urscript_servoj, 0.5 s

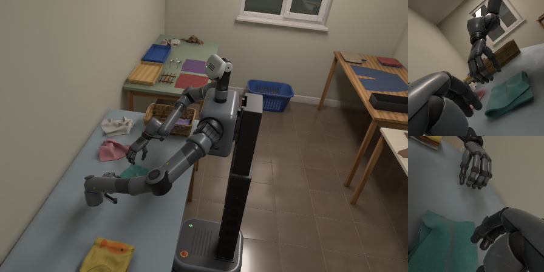R joints 41 50 -75 119 26 -42 40, 469 15 881, 6 8 -99, 62 78 10, 51, tips 17 13 123, 27 80 125, 6 81 124, -16 81 121. L joints 39 63 -54 70 152 -71 -105, 524 239 878, 2 -54 -84, -3 84 -54, 40, tips 17 -19 124, 26 -75 124, 6 -75 125, -15 -75 121. Torso joints 712. Base. Camera -18 1423 2098, 7 -82 -57, -98 -15 9
servoj([0.7134, 0.8791, -1.3078, 2.0782, 0.4451, -0.7404, 0.6962]) # right
rq_move(119) # right
set_thumb([0.017, 0.013, 0.123]) # right
set_index([0.027, 0.080, 0.125]) # right
set_middle([0.006, 0.081, 0.124]) # right
set_ring([-0.016, 0.081, 0.121]) # right
servoj([0.6769, 1.0970, -0.9456, 1.2225, 2.6564, -1.2355, -1.8273]) # left
rq_move(149) # left
set_thumb([0.017, -0.019, 0.124]) # left
set_index([0.026, -0.075, 0.124]) # left
set_middle([0.006, -0.075, 0.125]) # left
set_ring([-0.015, -0.075, 0.121]) # left
set_torso([0.712])
set_base([0.000, 0.000, 0.0000])

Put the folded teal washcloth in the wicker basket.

servoj([0.9439, 1.0095, -1.5016, 2.0471, 0.8506, -0.3842, 0.2928]) # right
set_index([0.027, 0.081, 0.125]) # right
set_ring([-0.015, 0.081, 0.121]) # right
servoj([0.6775, 1.0980, -0.9455, 1.2230, 2.6566, -1.2358, -1.8265]) # left
set_index([0.027, -0.075, 0.124]) # left
set_middle([0.006, -0.074, 0.125]) # left
set_base([0.000, 0.000, 0.0001])
